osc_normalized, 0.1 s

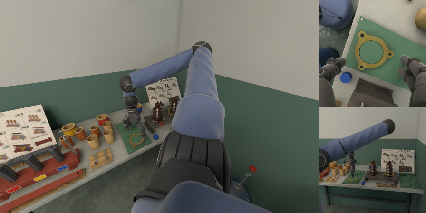R 454 -539 81, -1 0 -100, 97 -26 -1, 129, tips 0 -76 177, 15 75 178, -15 75 178. Base. Head -68 32. Camera 87 -92 641, 32 -78 -53, -93 -38 0

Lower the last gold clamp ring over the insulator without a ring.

[0.011, 0.020, -0.023, 0.000, 0.000, 0.000, -0.69, 0.000, 0.000, 0.000, 0.000, 0.000, 0.000, 0.000, 0.000, 0.000, 0.000, 0.000, 0.000, 0.000, 0.000]
